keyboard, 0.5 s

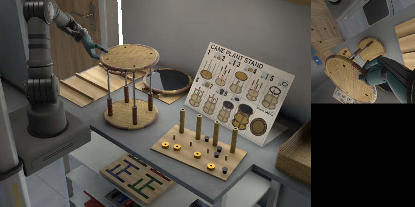R -195 719 1530, 92 -10 -39, 7 99 -9, 2, tips 13 42 102, 17 57 104, 3 57 104. Base. Camera 1005, 0 53 84, 100 -1 0

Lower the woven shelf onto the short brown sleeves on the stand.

> f1 w1 x2
